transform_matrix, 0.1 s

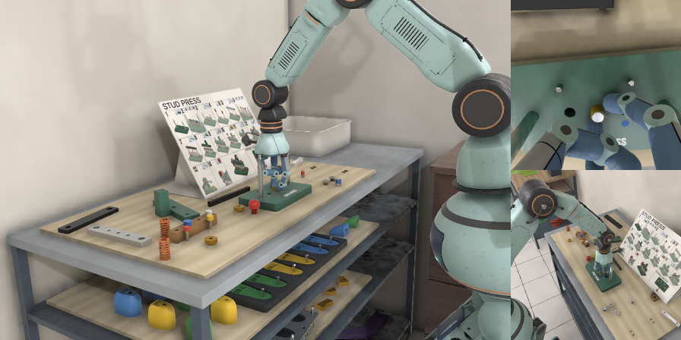R 463 -165 48, -1 -2 -100, -80 -59 2, 26, tips 0 27 100, 17 8 148, -16 8 147. Base. Camera 154 1148 441, 25 -93 -25, -97 -26 -3
matrix: 0.594 -0.805 -0.009 0.463 -0.805 -0.594 -0.015 -0.165 0.007 0.016 -1.000 0.048; gripper: 0.026; thumb: 0.000 0.027 0.100; index: 0.017 0.008 0.148; middle: -0.016 0.008 0.147
base: 0.000 0.000 0.000

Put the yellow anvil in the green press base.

matrix: 0.594 -0.805 -0.011 0.462 -0.805 -0.594 -0.012 -0.164 0.003 0.016 -1.000 0.046; gripper: 0.027; thumb: 0.000 0.028 0.101; index: 0.016 0.008 0.146; middle: -0.019 0.008 0.147
